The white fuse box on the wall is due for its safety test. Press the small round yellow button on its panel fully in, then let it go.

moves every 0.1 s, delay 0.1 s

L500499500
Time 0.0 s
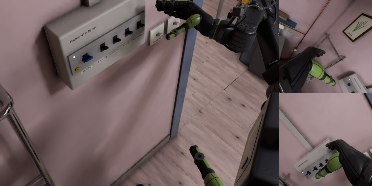C552 R519643428402512482480476595096t515488623i521606624m504606625r487607622l472604602e606671474 L514625304441518579579494561096t515512623i521394624m504394625r487393622l472396602e558663224

Rt507504501i500503499m500501500
Rt537527501i501509496m500509499r500504499
R500499501t557557487i503525486m500522495r499513495l497504497
Rt549581466i505530479m500538483r497528485l494509493
Rt509586453i504527478m500535479r496530480l490516486
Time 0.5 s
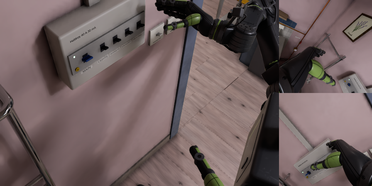C552 R519643428402512482480476595088t553514623i522616620m504617624r487612620l471605602e606671474 L513625304441518579579494561096t515512623i521394624m504394625r487393622l472396602e558664224

Rt485559465r496520484l491516485
Rt479529483i501505495m501508492r498509492l495507492
Rt489509496i501503497m501500500l498502497
Rt494498506i502494505m500470520r500489509l499499501
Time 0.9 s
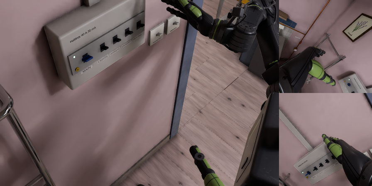C552 R519643428402512482480476595032t562599577i526639602m504652603r483642600l462619590e606671474 L514625304441518579579494561096t515512623i521394624m504394625r487393622l472396602e558664224

Rt491489513i503484512m500415516r503442522l502475513
Rt484483516i502475517m501395473r506403494l511434505
Rt478484511m501426443r507414451l516423471
Rt483491504r502457440l511452450
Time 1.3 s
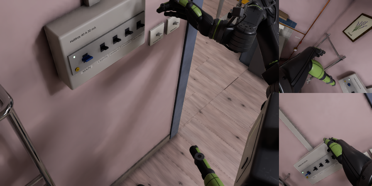C552 R519643428402512482480476595000t550591590i529623614m505565617r488580620l467586606e606671474 L514625304441518579579494561096t515512623i521394624m504394625r487393622l472396602e558664224

Rt492495501i500493503l507487461
Rt498497499m500500493
Rt500496501i500497501m500501495r500501497l501501496
R498501498501501499500t500497501
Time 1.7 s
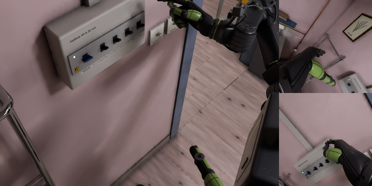C552 R519643428402512482480476595000t533581594i529611621m505539569r490537561l478537557e606671474 L514625304441518579579494561096t515512623i521394624m504394625r487393622l472396602e558664224

R495503495502501498500m500501498
R488508488504503497500t499499500
R481514480506505494500
R475518471508507492500e449478478
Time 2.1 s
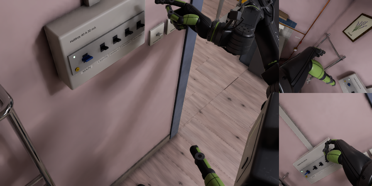C552 R517645426402516485481474595000t533578595i529610621m505540564r490538559l478538555e601669473 L514625304441518579579494561096t515512623i521394624m504394625r487393622l472396602e558664224

R472521465510508490500e450465468 L499500500
R472523462511508490500e455456458
R474523462511509490500e461453450
R475524462511509489500e464456442
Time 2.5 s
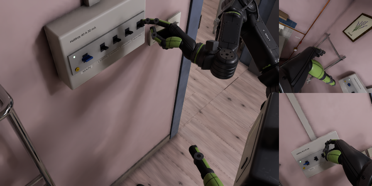C552 R505655412404530499487462592000t532578594i529610621m505540564r490538559l478538555e581655460 L513625304441518579579494561096t515512623i521394624m504394625r487393622l472396602e558663224

R475523462511508489500e468461436
R474523463511508489500e472467432
R474523465511509489500e472481433
R473523466511509489500e468501440
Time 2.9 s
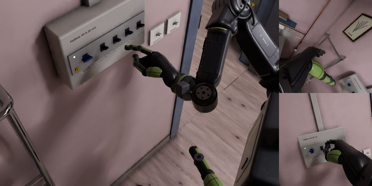C552 R494665397411542518493449586000t532578594i529610621m505540564r490538559l478538555e566639433 L513625304441518579579494561096t515512623i521394624m504394625r487393622l472396602e558663224

R471524467510509489500e462521451
R467524472510508489500e463532457
R463523479511508490500e468535459
R465519490510508491500e475534469
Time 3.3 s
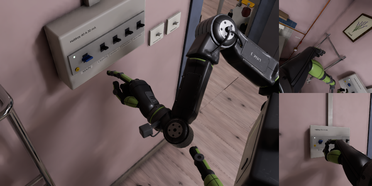C552 R482676383423552537495437577000t532578594i529610621m505540564r490538559l478538555e552645410 L513625304441518579579494561096t515512623i521394624m504394625r487393622l472396602e558663224

R470512502508506493500e482530484
R478506510506504495500e489522495
R488502512504502497500e493514500
R495499508502501499500e497507501
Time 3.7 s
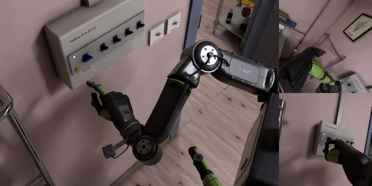C552 R468682382434555551494428570000t532578594i529610621m505540564r490538559l478538555e544657402 L513625304441518579579494561096t515512623i521394624m504394625r487393622l472396602e558663224

hold
R501499501
hold
hold
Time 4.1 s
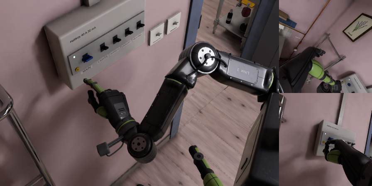C552 R467682384435555553494427568000t532578594i529610621m505540564r490538559l478538555e543659403 L513625304441518579579494561096t515512623i521394624m504394625r487393622l472396602e558663224

hold
hold
R502498502
hold
hold
